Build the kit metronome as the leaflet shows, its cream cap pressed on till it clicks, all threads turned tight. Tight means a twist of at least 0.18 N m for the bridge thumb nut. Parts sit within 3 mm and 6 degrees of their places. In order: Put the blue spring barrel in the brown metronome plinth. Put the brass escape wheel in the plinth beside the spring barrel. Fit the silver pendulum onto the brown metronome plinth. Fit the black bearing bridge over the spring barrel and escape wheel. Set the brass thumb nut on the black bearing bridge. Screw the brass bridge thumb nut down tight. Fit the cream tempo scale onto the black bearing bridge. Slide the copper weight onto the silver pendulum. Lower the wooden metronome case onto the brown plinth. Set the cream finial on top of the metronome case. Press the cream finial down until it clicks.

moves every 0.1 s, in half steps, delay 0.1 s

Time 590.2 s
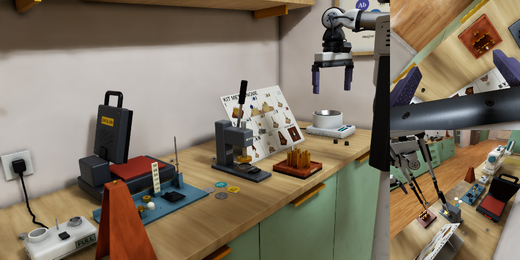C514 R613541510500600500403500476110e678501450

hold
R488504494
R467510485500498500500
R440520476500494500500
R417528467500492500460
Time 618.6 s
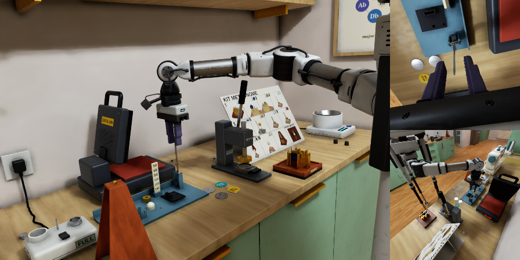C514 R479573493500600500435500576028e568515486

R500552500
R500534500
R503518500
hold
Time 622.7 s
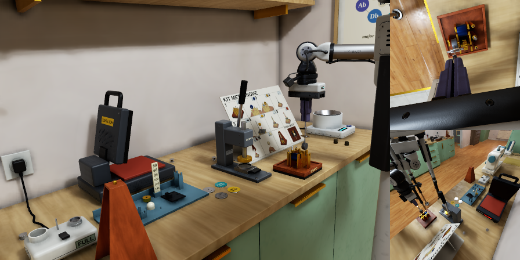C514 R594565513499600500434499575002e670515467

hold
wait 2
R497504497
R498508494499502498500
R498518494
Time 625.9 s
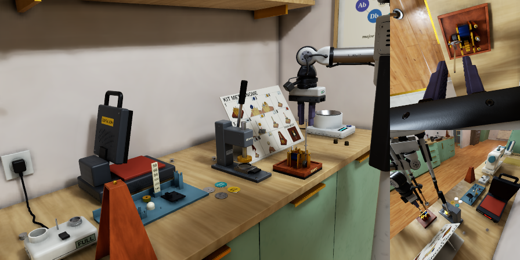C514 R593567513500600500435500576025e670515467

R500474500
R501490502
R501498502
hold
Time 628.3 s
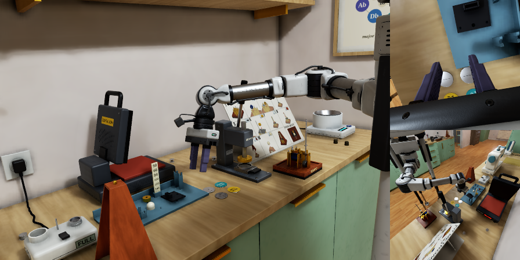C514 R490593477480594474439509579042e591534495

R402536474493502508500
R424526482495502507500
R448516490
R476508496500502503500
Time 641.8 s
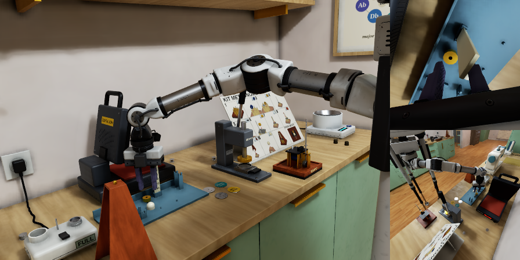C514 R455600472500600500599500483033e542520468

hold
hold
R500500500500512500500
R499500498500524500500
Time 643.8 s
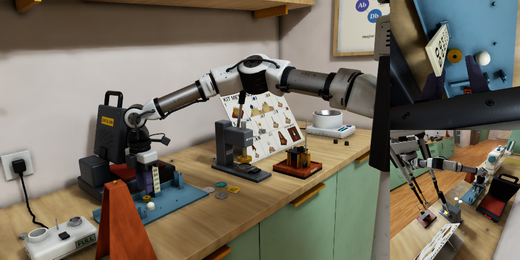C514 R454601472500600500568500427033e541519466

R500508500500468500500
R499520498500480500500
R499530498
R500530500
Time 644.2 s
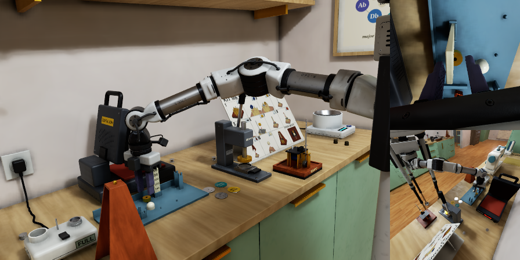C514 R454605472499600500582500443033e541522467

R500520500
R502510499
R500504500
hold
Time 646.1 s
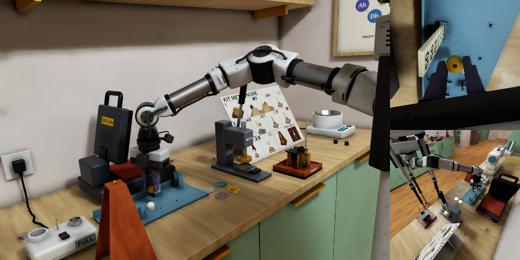C514 R461598468493600501591507459025e550511473

R575466542507438518500e618490564
R577470567511442517500e626504561
R581472579513446516500e627504549
R590472574513448513500
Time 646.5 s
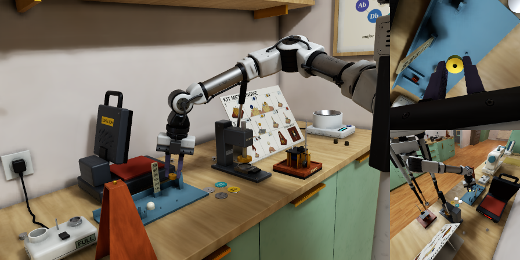C514 R478591476480598501598520503025e575507486

R600474561513450510500
R609478543513454507500e633510519
R615480528514456504500e634518510
R619480517516458500500e629504494
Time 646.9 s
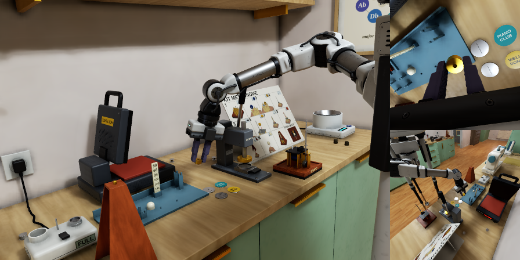C514 R503585489471596502586525544025e611508493

R621480513516458497500
R621480513517454496500
R617484519521448494500
R608488529522446490500
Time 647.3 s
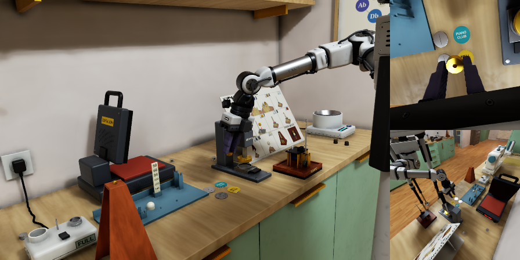C514 R525581492470595505570518569025e631507489

R596492543523444487500
R592496560520444484500
R593498569515446480500
R600498571508454478500
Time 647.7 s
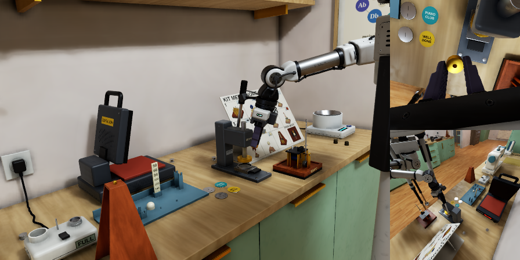C514 R550579503478597509532498595025e651507480

R605500570501460476500
R608502567496466475500
R603504561492472478500
R588510550492478483500
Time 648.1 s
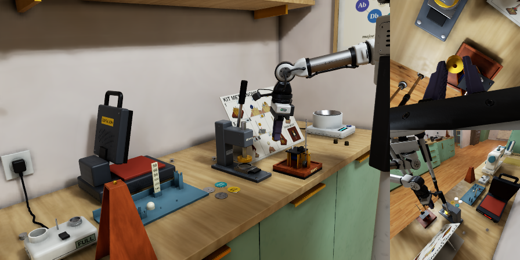C514 R570579515490599505506495600025e657508476

R568518537493484485500
R539522520
R511520507
R500512500
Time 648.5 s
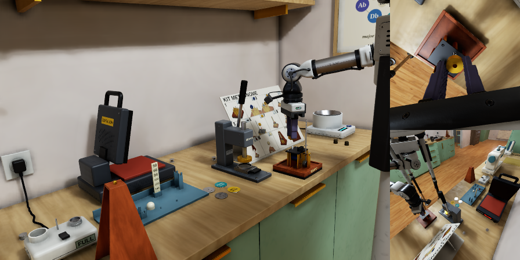C514 R585583523500600500494500600025e659510475

R499504498500500500500
hold
hold
R499502498
R500506497
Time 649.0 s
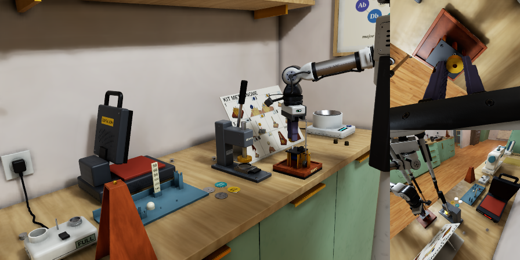C514 R585584523500600500494500600025e659510476

R502516499
R502522499
R500522500
R500516500
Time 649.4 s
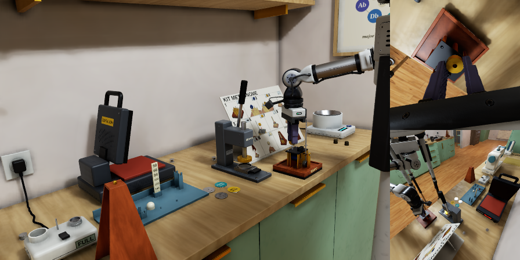C514 R585588523500600500494500600025e659512476

R500508500
hold
hold
R500504500
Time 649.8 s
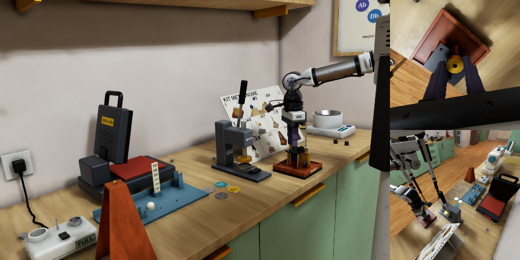C514 R585589523500600500495500600025e659513476

R500506500500506500500
R500506500500532500500
R500502500500560500500
R500502500500584500500
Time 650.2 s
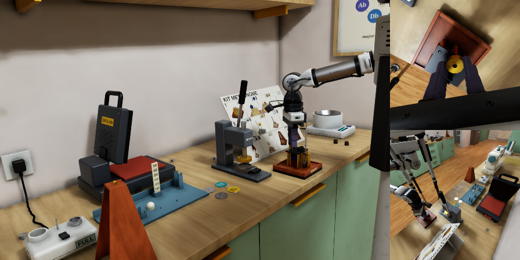C514 R585590523500600500517500599025e659512476

R500502500500598500500
R500502500500602500500
R500502500500604500500
R500502500500604500500e498500501
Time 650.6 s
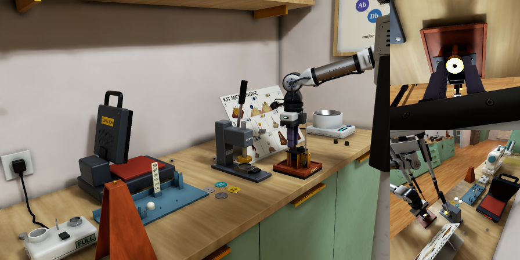C514 R585590523500600500579500561025e657508476

R500502500499604498500e503510503
R500502500500602500500
R500502500500594500510
R500502500500566500505
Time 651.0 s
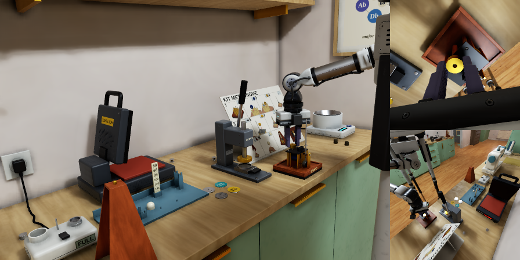C514 R585590523500600500600500500025e658508476

R500502500499530498500
R500500503500480500500
R499498506500438500500
R499498506500410500500
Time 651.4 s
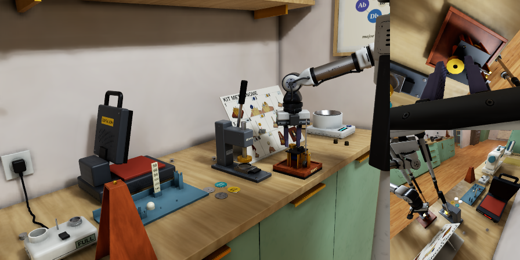C514 R585590523500600500600500492030e657507476

R497500503500394500500
R497500497500388500500
R497500497500386500500
R499500498500386500500
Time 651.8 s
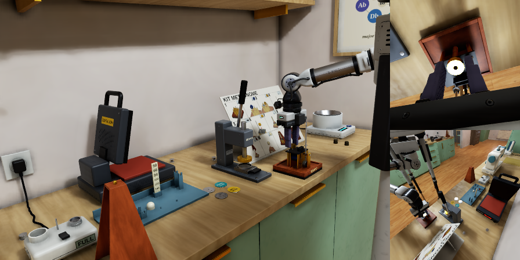C514 R584590523500600500569500572030e658512477

R499500498498388501500
R499500498498392501500
R499500498501400502470
R499500498501430502500
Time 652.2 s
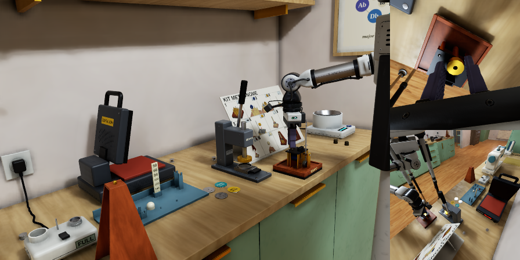C514 R584590523500600500497500600030e660516477

R500500497500470500500
R500500500499522498500
R501500502499564498500
R501500502500596500500
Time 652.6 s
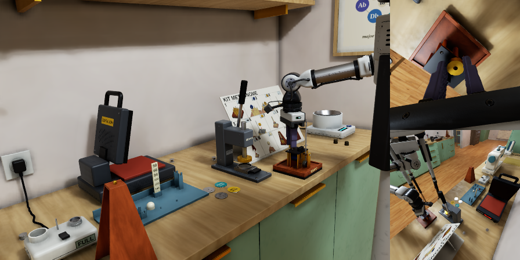C514 R584590523500600500498500600024e660517477

R501500502500612500500
R501500502499618498500
R503500500499618498500
R503500500500618500500
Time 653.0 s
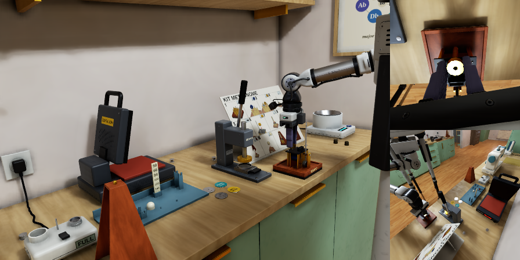C514 R584590524500600500571500570024e658513477

R504500499499616498500
R504500499499614498500
R503500497499604498510e495484497
R503500497499572498505
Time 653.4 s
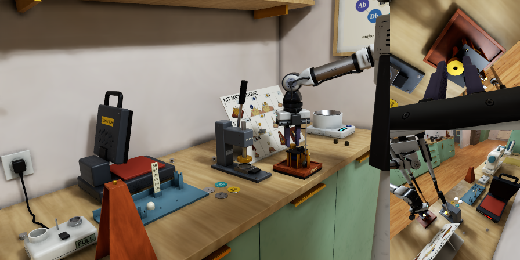C514 R585590524500600500599500484024e657507476

R502500499500532500500
R499500498500480500500
R499500498499436498500
R497500500499404498500
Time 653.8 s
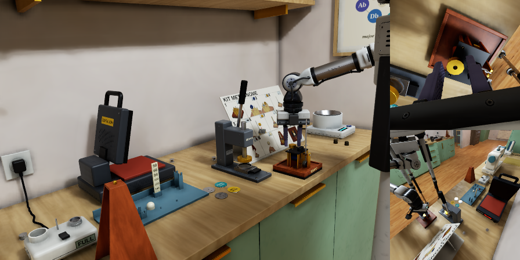C514 R585590524500600500599500484030e657507476

R497500500500388500500
R497500500501384502500
R497500500500382500500
R497500497500382500500
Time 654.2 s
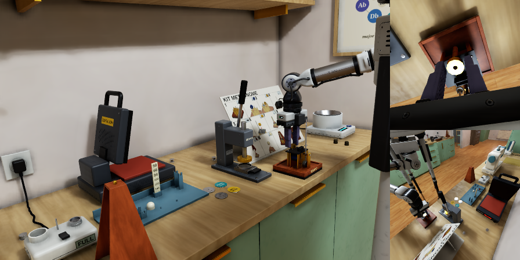C514 R584590524500600500579500561029e658512477

R497500497498382501500
R500500497500386500500
R499500498500396500471
R499500498500428500500
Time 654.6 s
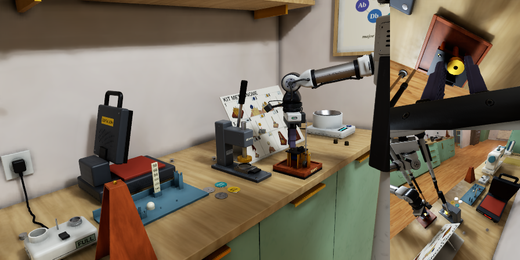C514 R584590523500600500507500600029e659516477

R500500500500468500500
R500500500500522500500
R501500502500566500500
R501500502500596500500
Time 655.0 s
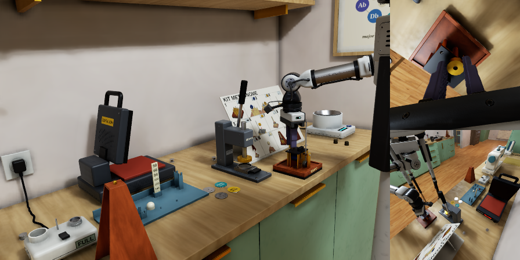C514 R584590523500600500506500600025e659516477

R501500502500610500500
R501500502500616500500
R503500500500618500500
R503500500500618500500
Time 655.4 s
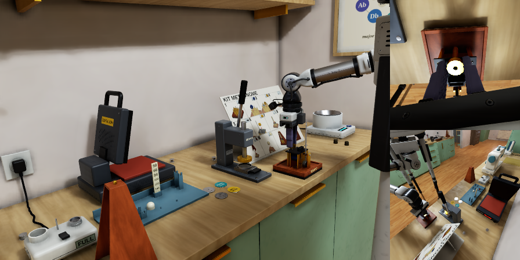C514 R584590524500600500578500562025e658512477

R504500499499618498500
R504500499499614498500
R503500497499604498510
R503500497500572500505
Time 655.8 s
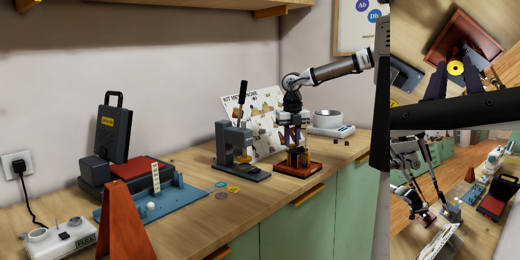C514 R585590524500600500599500484025e657507476

R502500499500538500500
hold
hold
R500500500
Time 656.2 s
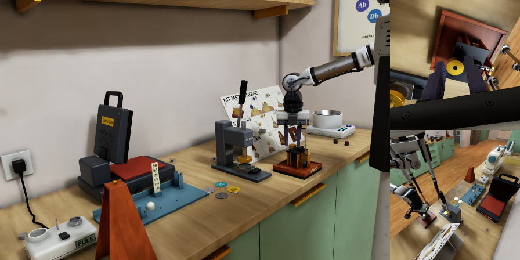C514 R585590524500600500595500468030e656506476

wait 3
R500500500500466500500
R497500500500430500500
R497500500500404500500
R497500500500390500500
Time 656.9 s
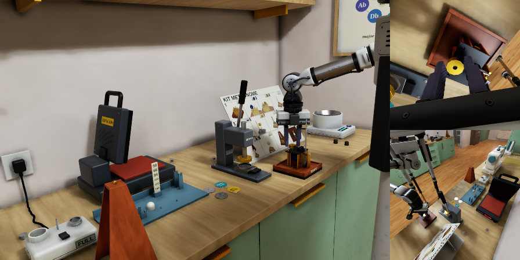C514 R585590524500600500600500501030e657509476

R497500500500382500500
R496500498500382500500
R497500497500382500500
R497500497500382500500
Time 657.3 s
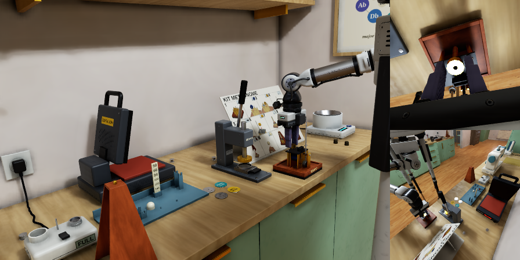C514 R584590524500600500572500569030e658512477

R500500497500386500500
R500500497500396500471
R499500498500428500500
R500500500500468500500
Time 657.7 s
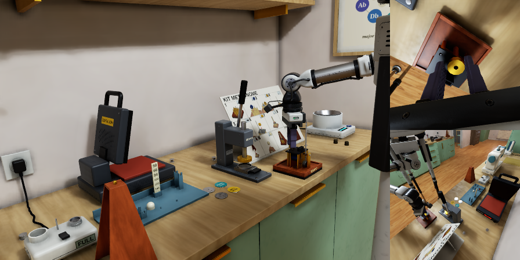C514 R584590523500600500491500600029e660517477

R500502500498520501500
R501502502500566500500
R501502502499596498500
R501502502499610498500e496490501
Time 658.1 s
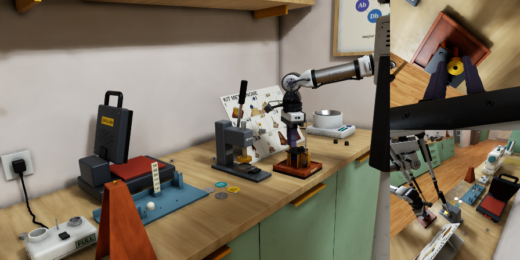C514 R584590523500600500515500599025e659515477

R501502502500616500500
R503502500500618500500
R503502500500618500500
R503502500499618498500
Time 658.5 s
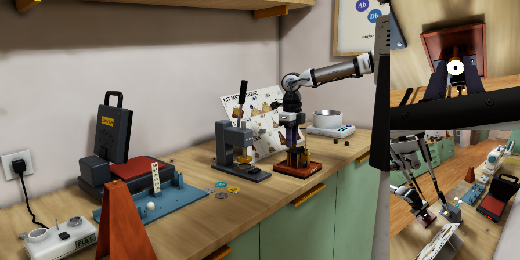C514 R584590524500600500578500562025e659513477

R504502499499614498500
R504502499500604500510
R502502499500572500505
R502502499500532500500
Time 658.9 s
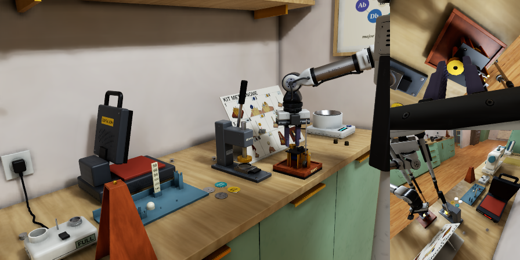C514 R585590524500600500599500485025e657508476

R500500500500480500500
R500498500500436500500
R497500500500404500500
R496500501500390500500
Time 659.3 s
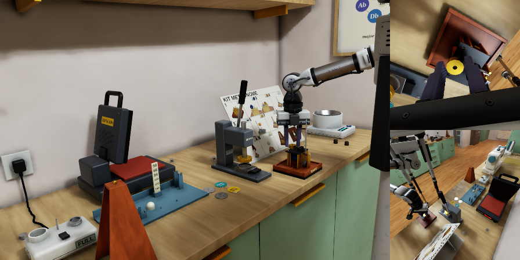C514 R585590524500600500600500501030e658510476

R497500500500384500500
R497500500500382500500
R497500497500382500500
R497500497500382500500
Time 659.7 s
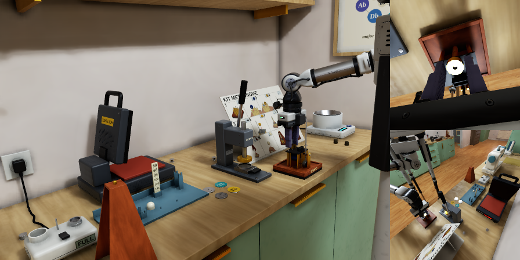C514 R584590524500600500572500569030e659513477

R499500496500386500500
R499500498498396501470
R500500500500428500500
R500500500500468500500
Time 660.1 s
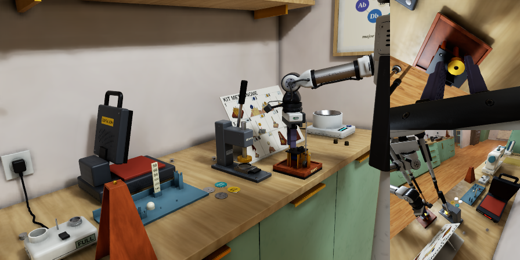C514 R584590523500600499491501600030e660518477

R500500500500520500500
R501500502500566500500
R501500502500596500500
R501500502500610500500
